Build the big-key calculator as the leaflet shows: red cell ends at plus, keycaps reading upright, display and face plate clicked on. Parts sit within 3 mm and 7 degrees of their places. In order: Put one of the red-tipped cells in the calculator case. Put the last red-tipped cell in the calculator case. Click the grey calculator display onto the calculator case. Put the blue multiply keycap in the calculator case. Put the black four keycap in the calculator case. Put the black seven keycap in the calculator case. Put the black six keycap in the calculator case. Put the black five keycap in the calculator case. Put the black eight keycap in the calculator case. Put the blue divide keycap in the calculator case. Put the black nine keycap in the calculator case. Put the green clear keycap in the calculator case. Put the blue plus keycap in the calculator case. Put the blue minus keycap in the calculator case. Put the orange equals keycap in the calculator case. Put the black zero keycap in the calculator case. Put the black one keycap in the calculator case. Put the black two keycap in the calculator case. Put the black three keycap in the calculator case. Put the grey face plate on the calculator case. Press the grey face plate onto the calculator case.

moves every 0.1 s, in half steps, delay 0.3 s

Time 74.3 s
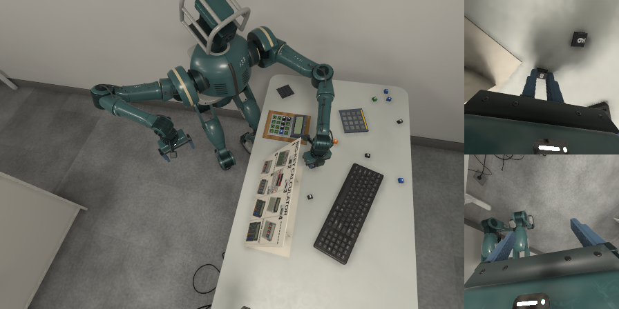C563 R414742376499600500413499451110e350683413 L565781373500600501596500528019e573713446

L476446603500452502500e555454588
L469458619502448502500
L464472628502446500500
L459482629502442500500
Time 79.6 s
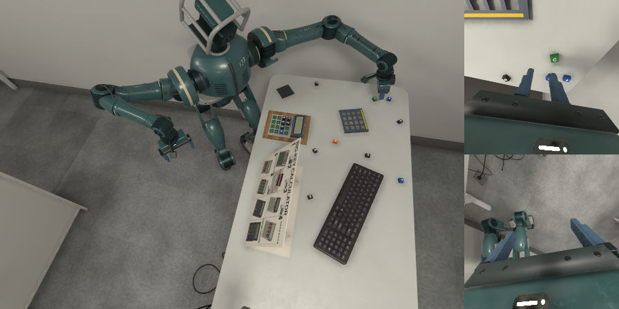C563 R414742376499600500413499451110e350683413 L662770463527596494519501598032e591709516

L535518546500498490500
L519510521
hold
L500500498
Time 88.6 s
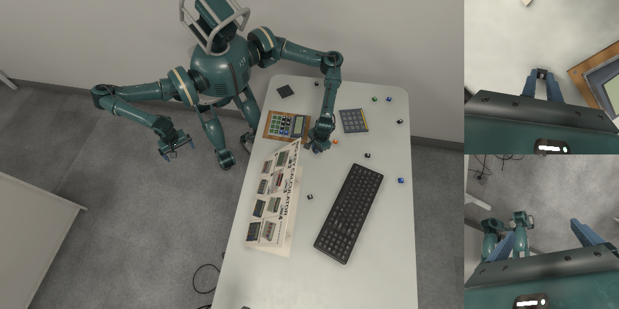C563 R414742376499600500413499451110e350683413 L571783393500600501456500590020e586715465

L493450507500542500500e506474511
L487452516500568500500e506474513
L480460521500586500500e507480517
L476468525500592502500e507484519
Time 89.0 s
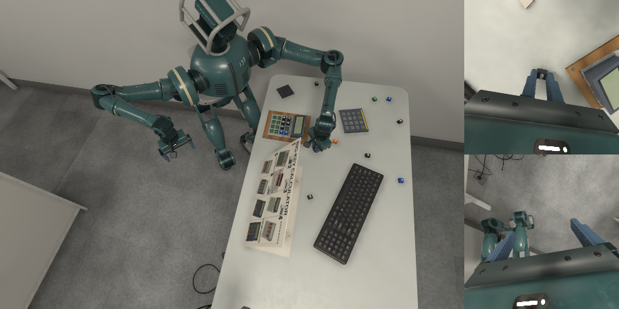C563 R414742376499600500413499451110e350683413 L570777394500600500463500593019e586712466

L475476529502594500500
L473480530502594500500
L471484530500594500500
L471488532500594502500
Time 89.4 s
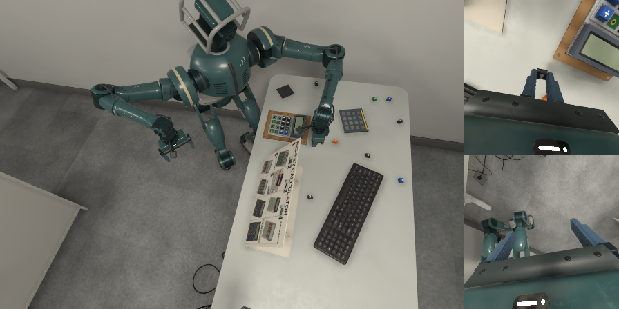C563 R414742376499600500413499451110e350683413 L566769398500600500524500597019e588708470

L471490532500594500500e505492517
L471492532500594500500e504488515
L469494532500594500500
L468496534502594500500
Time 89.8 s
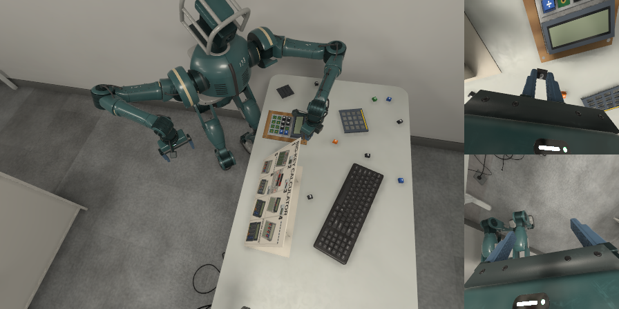C563 R414742376499600500413499451110e350683413 L560766405500600500580500560019e589708474

L470496534502594500500
L471498532500594500500
L471500532500594500500
L471502532500594500500e504498513
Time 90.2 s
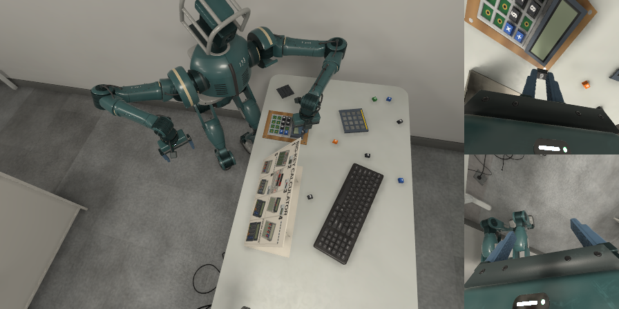C563 R414742376499600500413499451110e350683413 L554765412500600500600500497019e590707477

L471506532500594500500e502494510
L471508530500594500500
L473512530502594500500
L473514528502594500500
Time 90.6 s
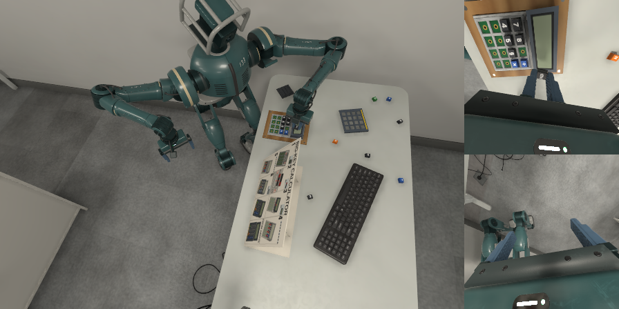C563 R414742376499600500413499451110e350683413 L548765418500600500576500434019e591707479

L478520525500590500500
L481524519500582500500
L488528514500564500500e502508502
L493526509500544500500e502506500
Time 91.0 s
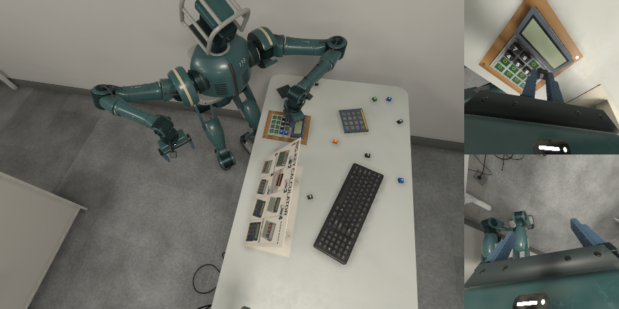C563 R414742376499600500413499451110e350683413 L542768424501600501518501402019e591709480

L497516504500522500500e500506500
Le500502500
hold
hold
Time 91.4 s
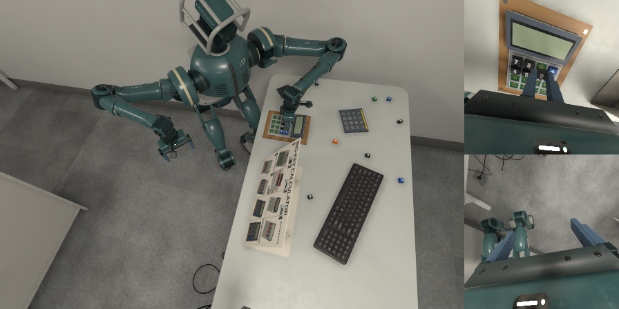C563 R414742376499600500413499451110e350683413 L540773427501600501477501403019e591711480

hold
hold
L500512500
L500524500
L500528500
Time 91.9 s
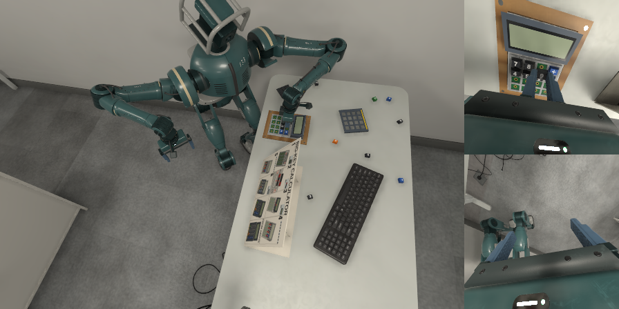C563 R414742376499600500413499451110e350683413 L540773427501600501476501403019e591711480

L500522500
L500516500
L500510500500500500514
L500504500500500500506
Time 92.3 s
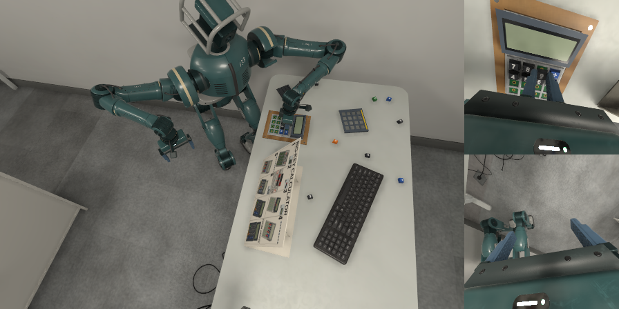C563 R414742376499600500413499451110e350683413 L540778427501600501476501403019e591713480

L500502500
hold
L500498500
L500482500
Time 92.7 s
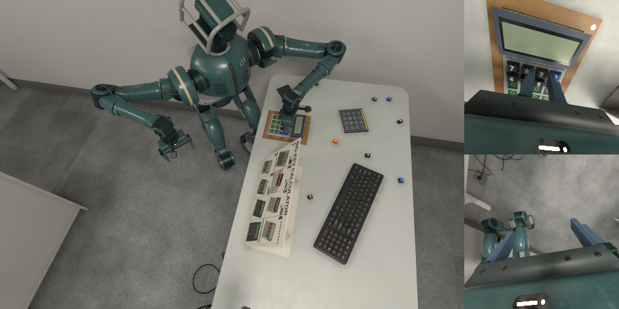C563 R414742376499600500413499451110e350683413 L540780427501600501476501403025e591714480

L506464499500500500503
L537454494
L573452487
L603458486500494500500
L619466488500486502500
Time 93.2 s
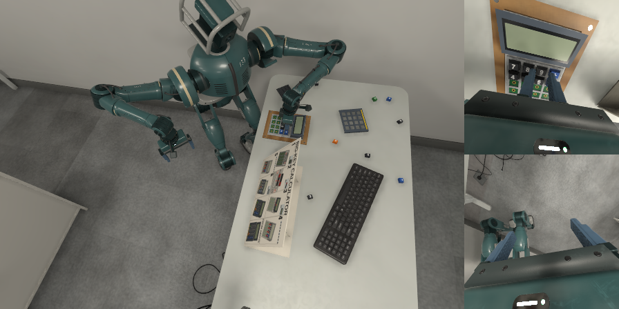C563 R414742376499600500413499451110e350683413 L541775427501600501476501403028e592711482

L627476494500474502500e504492553
L628482500500464502500e501490545
L629486506500456502500
L628490512499450504500
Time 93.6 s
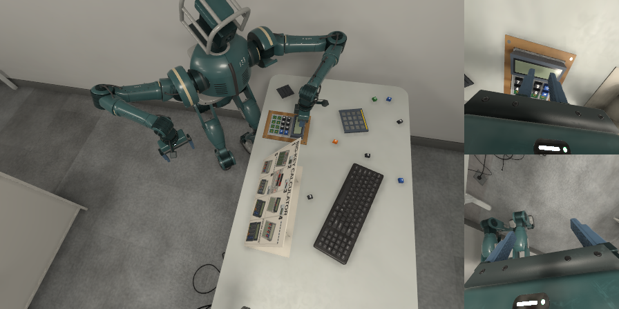C563 R414742376499600500413499451110e350683413 L563767424499600501482501402028e593709493

L628494520499446504500
L626500526499444504500
L625502532497440504500
L624506538497438504500e497498520
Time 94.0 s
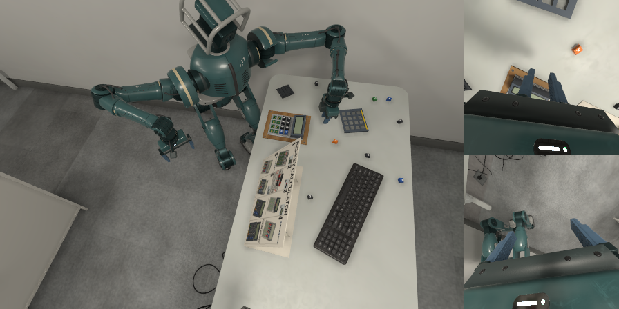C563 R414742376499600500413499451110e350683413 L589764426496600500515500401028e593709501

L620510547497434504500
L615512552495432503500
L612516562495428503500
L609520568493428503500
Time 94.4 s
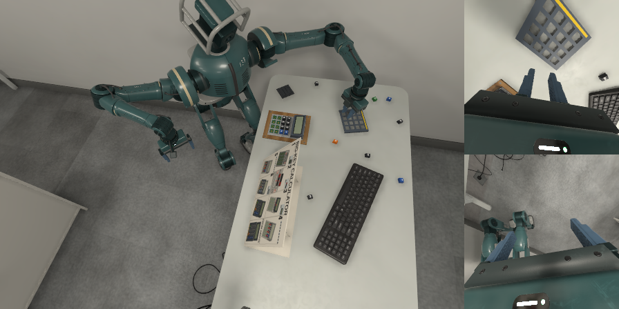C563 R414742376499600500413499451110e350683413 L615764433493600496555501417028e593709505

L602524575493424503500
L594528582494422501500
L584528584492422501500
L569528578492428499500
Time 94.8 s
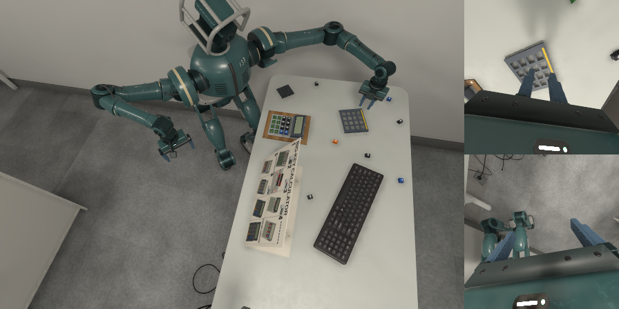C563 R414742376499600500413499451110e350683413 L638768446493599488589501455028e593711509

L547524560494442499500e496502524
L527516537496458497500e497498520
L512508516498478498500e498496512
hold
